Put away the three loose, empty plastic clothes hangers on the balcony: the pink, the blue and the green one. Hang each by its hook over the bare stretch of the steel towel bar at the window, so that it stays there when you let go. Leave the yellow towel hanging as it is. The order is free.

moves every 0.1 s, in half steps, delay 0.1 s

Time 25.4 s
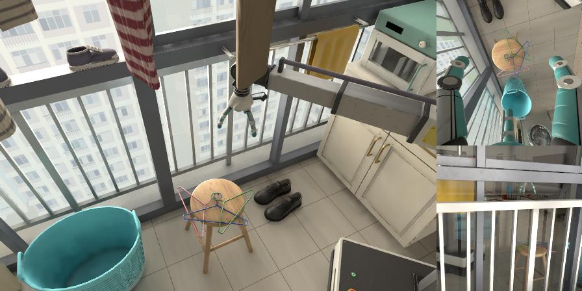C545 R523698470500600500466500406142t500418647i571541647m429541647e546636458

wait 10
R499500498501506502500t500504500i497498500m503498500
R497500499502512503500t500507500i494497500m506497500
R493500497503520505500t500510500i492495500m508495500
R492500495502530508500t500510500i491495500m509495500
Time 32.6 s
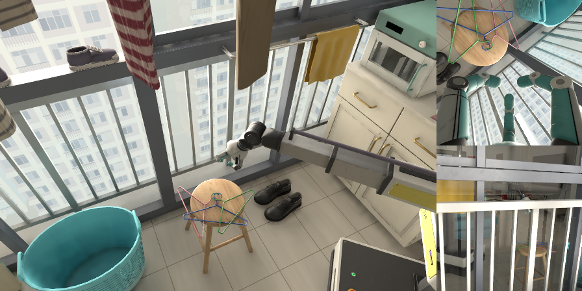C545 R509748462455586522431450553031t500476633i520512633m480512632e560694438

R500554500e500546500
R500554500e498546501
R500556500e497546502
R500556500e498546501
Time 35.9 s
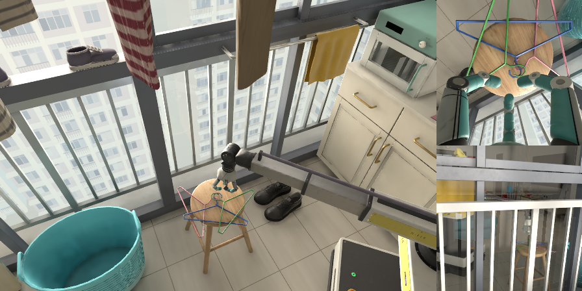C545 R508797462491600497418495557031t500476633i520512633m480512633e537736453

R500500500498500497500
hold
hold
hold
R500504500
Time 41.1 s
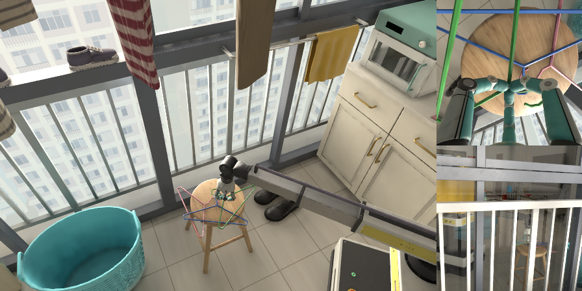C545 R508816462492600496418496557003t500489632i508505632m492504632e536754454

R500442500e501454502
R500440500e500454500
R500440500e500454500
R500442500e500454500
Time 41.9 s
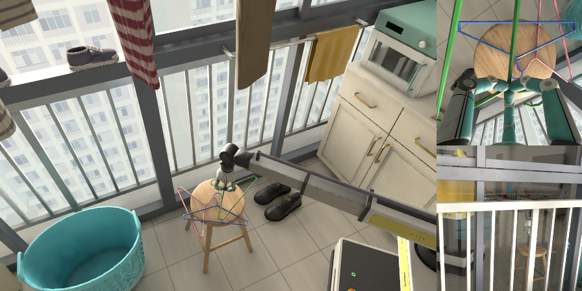C545 R508795462491600496418495557003t500489632i508505632m492504632e537734454

R500442500e500454500
R500440500e500454500
R500440500e500454500
R500440500e500454500
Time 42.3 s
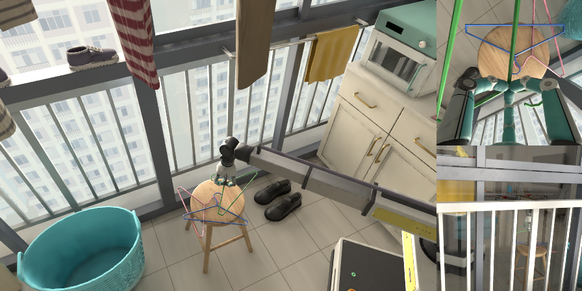C545 R508786462491600496418495557003t500489632i508505632m492504632e537724454

R500442500e500454500
R500440500e500454500
R500440500e500454500
R500440500e500454500
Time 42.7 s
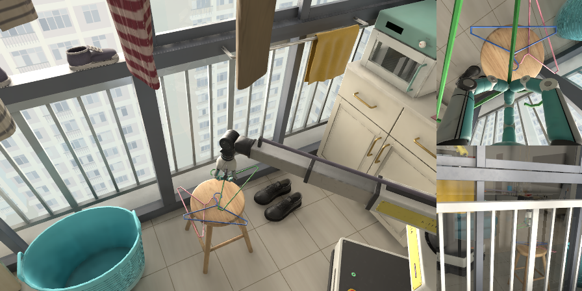C545 R508775462491600496418495557003t500489632i508505632m492504632e536714454

R500440500e500454500
R500440500e500454500
R500440500e500454500
R500442500e500454500
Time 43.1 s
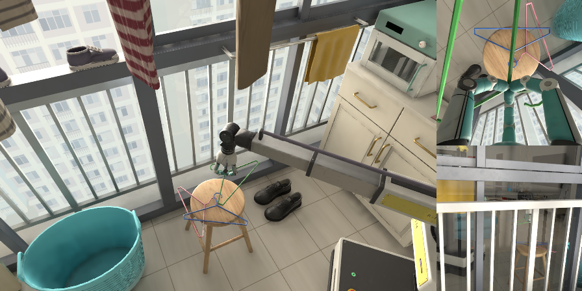C545 R508766462491600496418495557003t500489632i508505632m492504632e536704454

R500440500e500454500
R500442500e500454500
R500446500e500454500
R500456500e497456499
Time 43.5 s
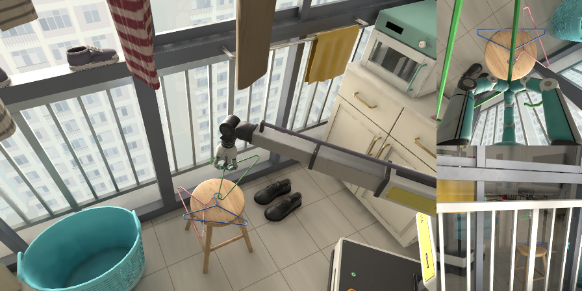C545 R508755462491600496418495557003t500489632i508505632m492504632e536694454

R500466500e497468499
R500480500e500480500
R500492500
hold
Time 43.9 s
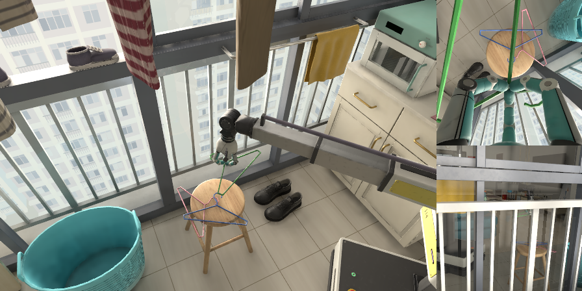C545 R508750462492600496418496557003t500489631i508505632m492504632e536689454

hold
hold
R499498498498496504500
R498496497493494509500
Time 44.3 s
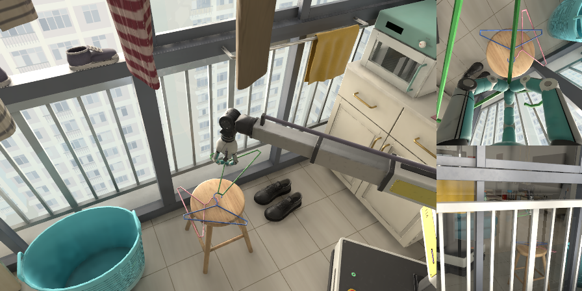C545 R508750462490599495417495556003t500489631i508505632m492504632e537689454

R499494494490490515500
R498490492486484520500
R499486491483482526500
R500482493483482529500
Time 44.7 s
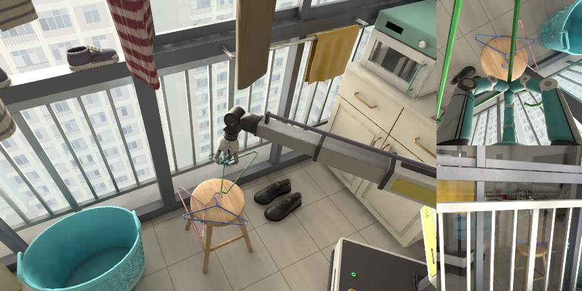C545 R507748461479597485414488549003t500490631i508505632m492504632e543689458

R501478495485482530500
R502474499486482532500
R503470501488484535500
R505466504489486537500
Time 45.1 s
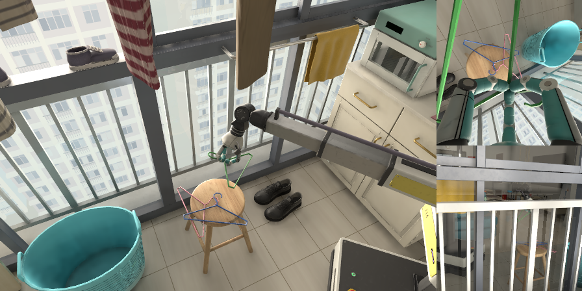C545 R507742460458586471413470539003t500490631i508504632m492504632e553689464

R507462508491488536500
R507458512494490536500
R509454518495492538500
R511450522497494537500
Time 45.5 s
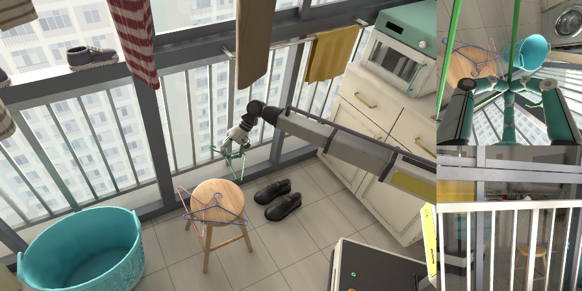C545 R508734462442573464419453535003t500490631i508504632m492504632e565689469

R511448526497496537500
R512446528499496538500
R513444534500498539500
R517442539502502538500
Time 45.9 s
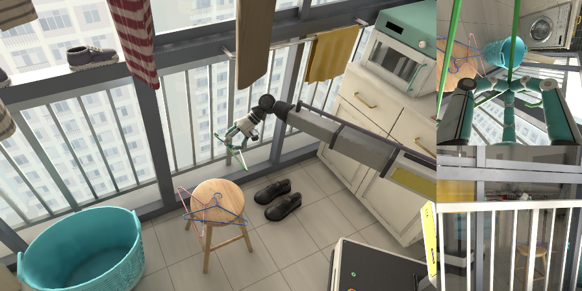C545 R510721469424552462436431534003t500490631i508504632m492504632e576689475

R519440543502504538500
R519438547505506539500
R518438550505506539500
R522436552507508538500
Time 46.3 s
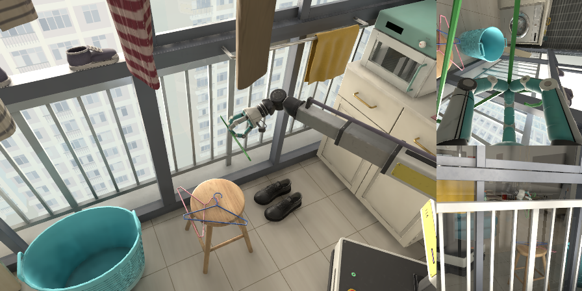C545 R513710477412534466455417533003t500490631i508504632m492504632e586689481

R522436557507510538500
R526436559508512537500
R525436562507514535500
R529436564507516535500
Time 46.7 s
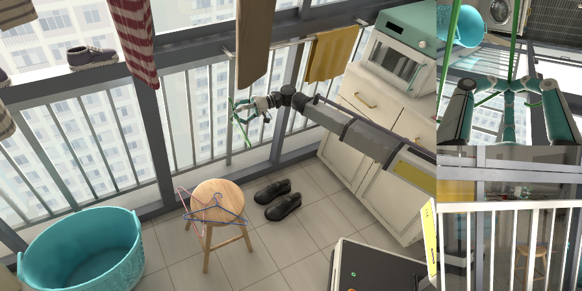C545 R518696490404511475481407531003t500490631i508504632m492504632e595689487

R529436567509518534500
R530436569511520533500
R528438570511520533500
R530438573510522532500
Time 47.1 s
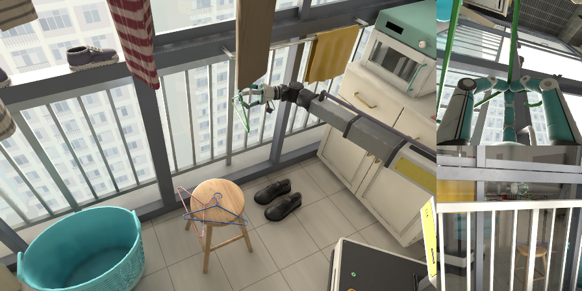C545 R524683505401490488507404525003t500490631i508504632m492504632e601689493

R530442573509522530500
R528444570508522528500
R523452561506520525500
R516462546505518520500
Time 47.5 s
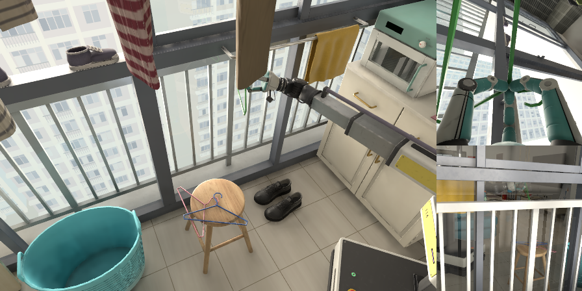C545 R530671520404471502529406517003t500490631i508504632m492504632e605689499

R511476531503512512500
R506488517501506506500
hold
R501498502
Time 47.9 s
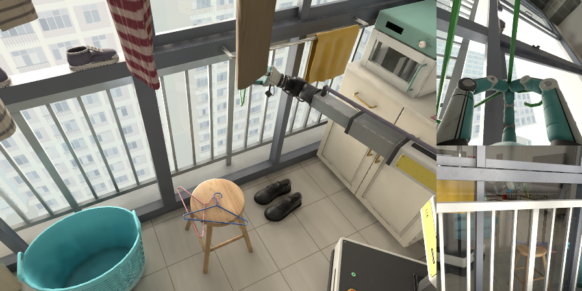C545 R531668524406466507535407514003t500490631i508504632m492504632e605689500

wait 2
R501498509499500503500
R501496521
R501496537
R503496545
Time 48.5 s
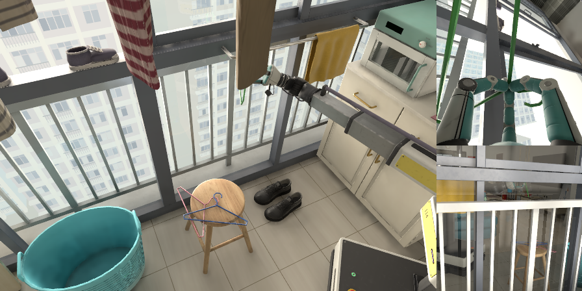C545 R531667527407464507536408515003t500490631i508504632m492504632e604689504

R503498545
R501502537
R501504529502500499500
R501506525501500497500
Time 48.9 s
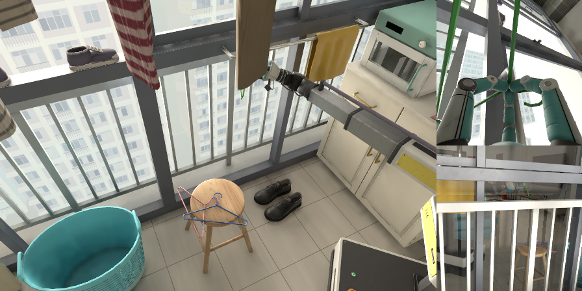C545 R532667536407465506536408514003t500490631i508504632m492504632e604689512

R501510521502500496500
R500514516503500493500t500511493i485490486m516492486
R499516514504500491500
R500518512504500491500
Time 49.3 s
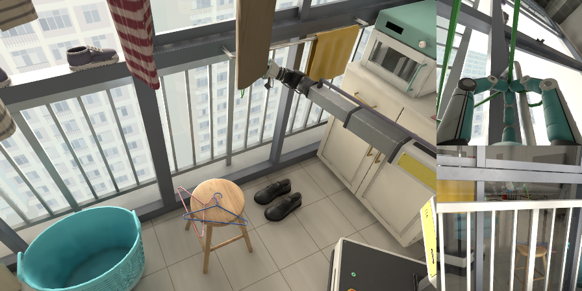C545 R532670540405469506532406512003t500490631i508504632m492504632e605689516

R498520508504500488500
R500522504506500487500
R502522503506500487500
R502518503504500488500
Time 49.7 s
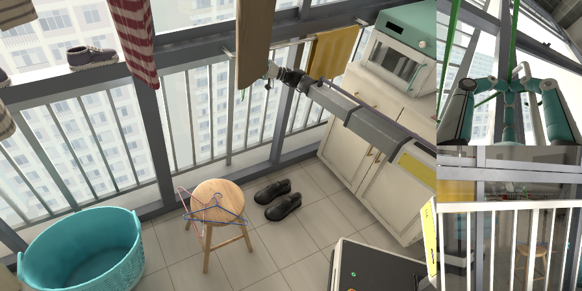C545 R532674541403475505525404509003t500490631i508504632m492505632e606689518

R501514502502500492500
R500510500501500495500
hold
hold
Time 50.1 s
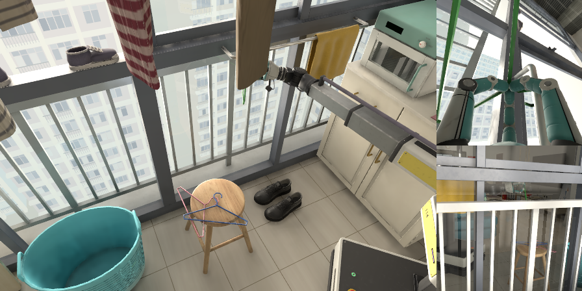C545 R532677542402481504519402507003t500490631i508504632m492505632e607689518

hold
Rt500505497i492495494m509495494
Rt500499500i499500500m501500500
Ri501500500m499500500
hold
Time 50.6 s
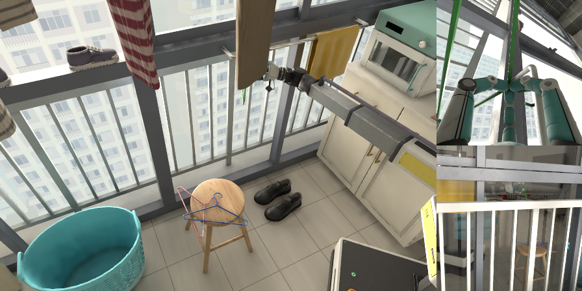C545 R532677542402481504519402507005t500489632i509505633m492505633e607689518

Rt500499499i501500499m499500499
Ri501500499m499500499
Rt500495500i504502500m495502500
Rt500491501i509505500m490505500
Rt500489501i511506500m489506500
Rt500493501i508505501
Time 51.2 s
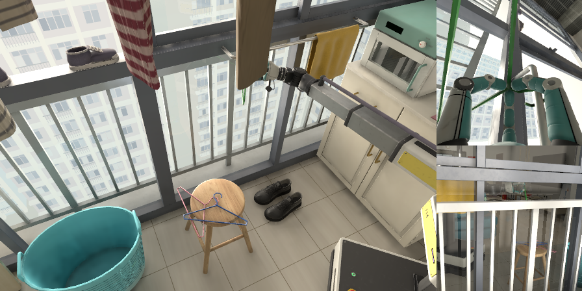C545 R532677542402481504519402507023t500480632i516509632m483509632e607689518

Rm496502501
Rm499501501
hold
hold
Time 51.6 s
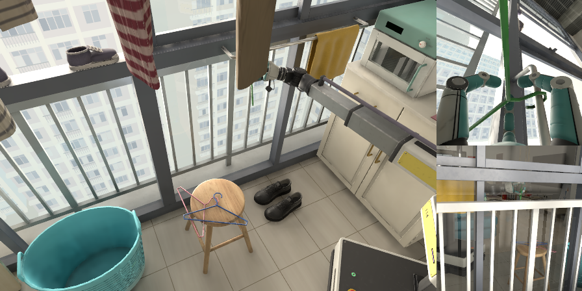C545 R532677542402481504519402507031t500477633i520512633m479512633e607689518

hold
hold
hold
hold
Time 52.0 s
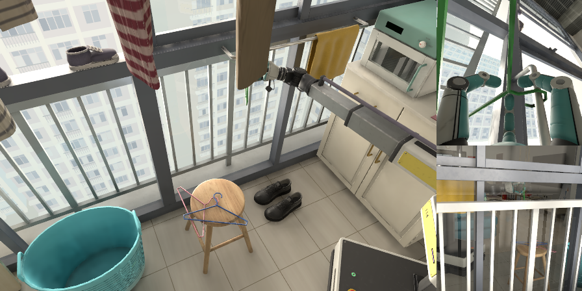C545 R532677542402481504519402507031t500477633i520512633m479512633e607689518

hold
hold
hold
hold
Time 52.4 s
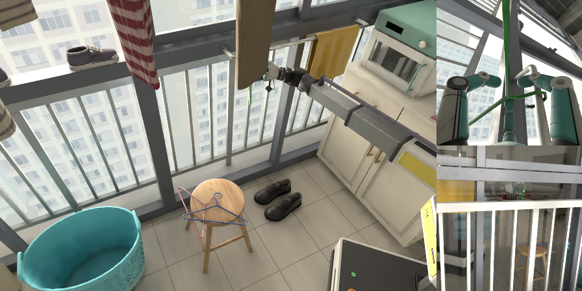C545 R532677542402481504519402507031t500477633i520512633m479512633e607689518

hold
hold
hold
hold
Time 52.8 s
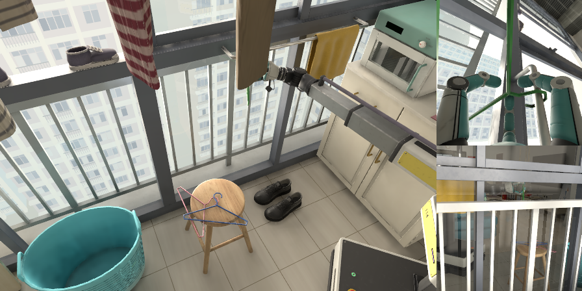C545 R532677542402481504519402507031t500477633i520512633m479512633e607689518

hold
hold
hold
hold
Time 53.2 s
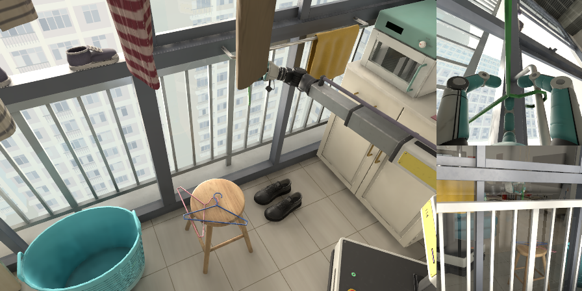C545 R532677542402481504519402507031t500477633i520512633m479512633e607689518

hold
hold
hold
hold
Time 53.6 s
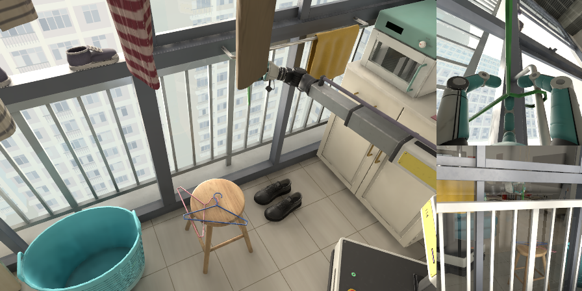C545 R532677542402481504519402507031t500477633i520512633m479512633e607689518

hold
R509500499
R518500499
R532500495
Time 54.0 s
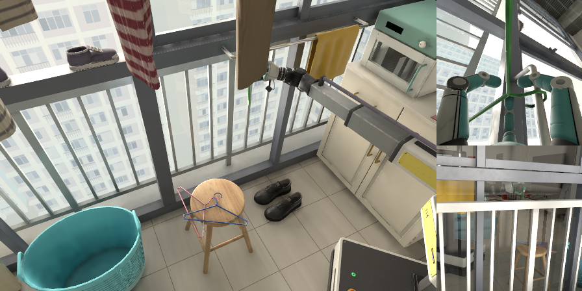C545 R534677542402481504519402507031t500477633i520512633m479512633e608689518

R539502488
R539502467500498500500
R526502442500496500500
R511502414500494500500
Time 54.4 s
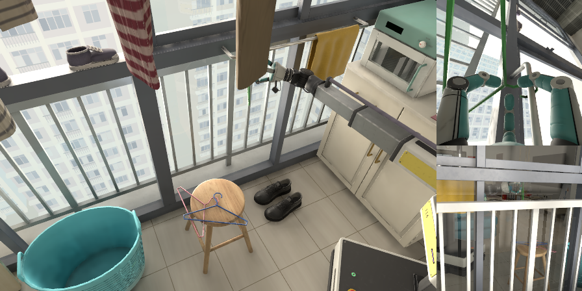C545 R541677535402481503519402507031t500477633i520512633m479512633e615689512

R500502395499492498500
R494504385501490497500
R491504384501490497500
R489506385501490497500
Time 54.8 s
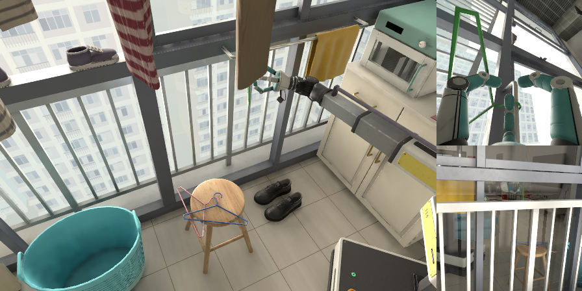C545 R540678512402482497518402508031t500477633i520512633m479512633e616689494

R489508385500488496500
R488510386500488496500
R488510386501488495500
R486512387501486495500
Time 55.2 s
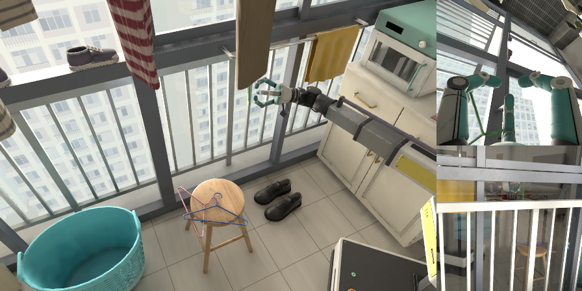C545 R538680488402485489514401510031t500477633i520512633m479512633e615689475

R486514387501486495500
R482516389502486492500
R481518388502486492500
R480520389503484489500
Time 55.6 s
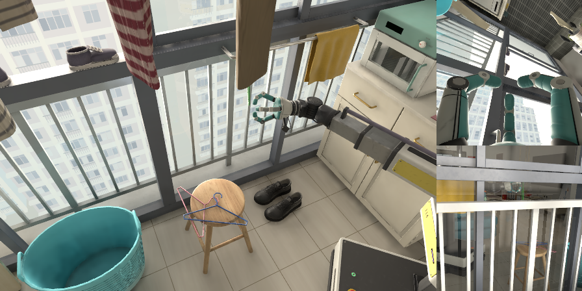C545 R535683467402490481509401509031t500477633i520512633m479512633e613689459

R480522389503484489500
R479524391504484488500
R479528391504484488500
R477532392505484485500
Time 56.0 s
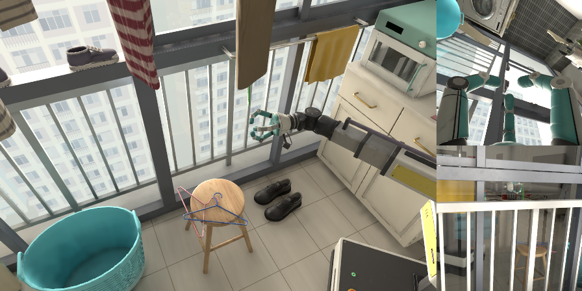C545 R531687444405497470500400507031t500477633i520512633m479512633e609689444

R474534394507484484500
R470538396508484481500
R467544399509484480500
R465550402510484478500
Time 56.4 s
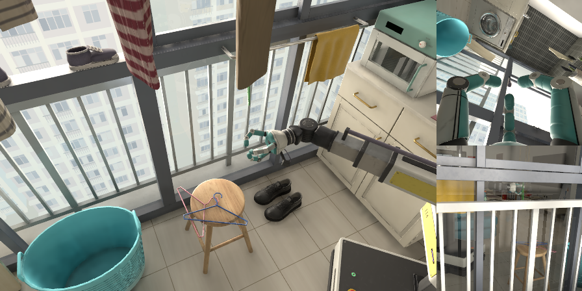C545 R526695421409510460488401502031t500477633i520512633m479512633e602689431

R461554409513484476500
R455562417517486474500
R450568428520488472500
R444572445522490470500
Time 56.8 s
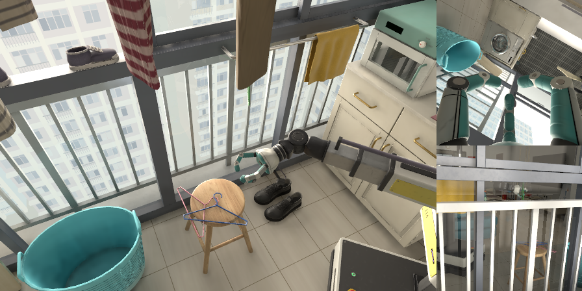C545 R518707403417529453472405490031t500477633i520512633m480512633e590689420

R440572462524494469500
R436572483525500468500
R433568501529502471500
R432564520530506473500
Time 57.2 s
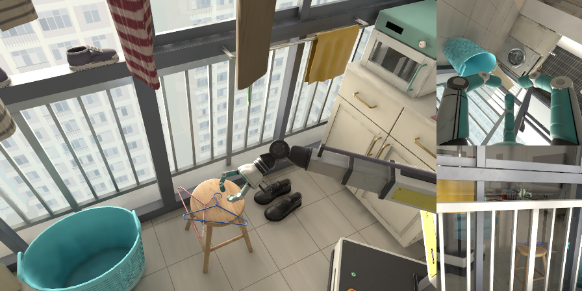C545 R505722396427554459453416473031t500477633i520512633m480512633e572689413

R431558532531508474500
R430550547531512477500
R429544557532514479500
R430536566533516480500
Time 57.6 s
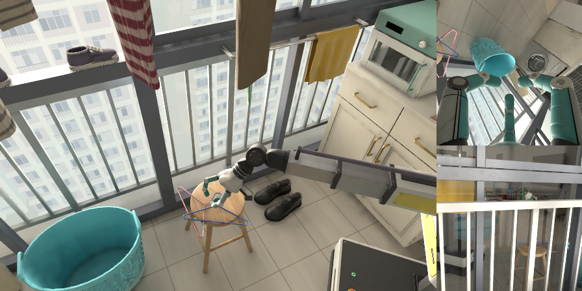C545 R491734404436573477438433460031t500477633i520512633m480512633e552689412

R430530570534516482500
R431522576533518485500
R437514573532518488500
R451506558525514492500
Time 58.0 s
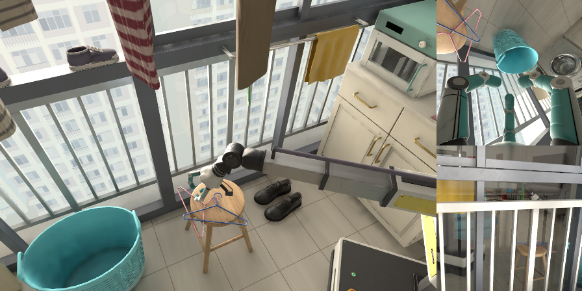C545 R476740419444583502426451455031t500477633i520512633m480512633e534689412

R469502537516508495500
R486500520508504498500
hold
hold
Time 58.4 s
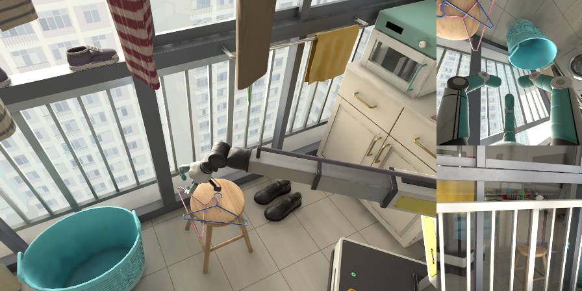C545 R471741427447584514422458454031t500477633i520512633m480512633e528689413

hold
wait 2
R500502500
R500508500
R500516500e500518500
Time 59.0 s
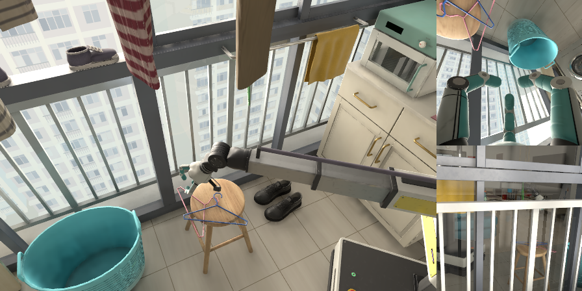C545 R471741427447584514422458454031t500477633i520512633m480512633e528690413

R500526500e500526500
R500536500e500536500
R500546500e498542501
R500552500e496546500
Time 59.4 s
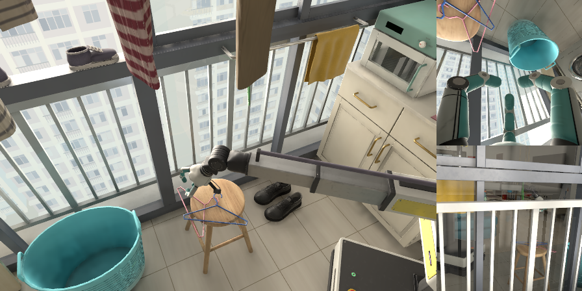C545 R471747427447584514422458454031t500477633i520512633m480512633e528697413

R500560500e492546502
R500558500e494546501
R500556500e496546500
R500552500e500546500
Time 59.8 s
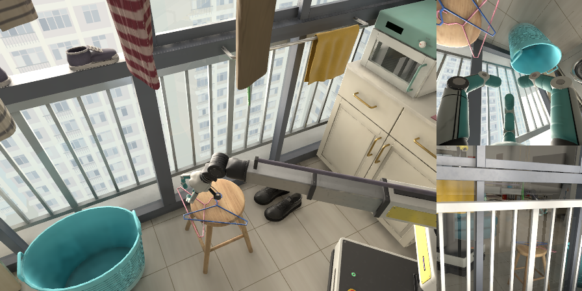C545 R471758427449585513421459454031t500477633i520512633m480512633e527707413

R500556500e498546501
R500556500e498546501
R500554500e498546501
R500554500e500546500
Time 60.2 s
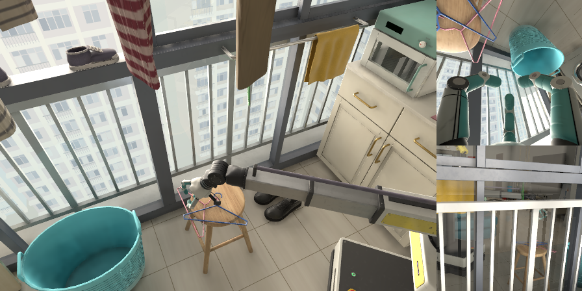C545 R471769426449585513421459454031t500477633i520512633m480512633e527717413

R500554500e498546501
R500554500e498546501
R500554500e498546501
R500554500e498546501
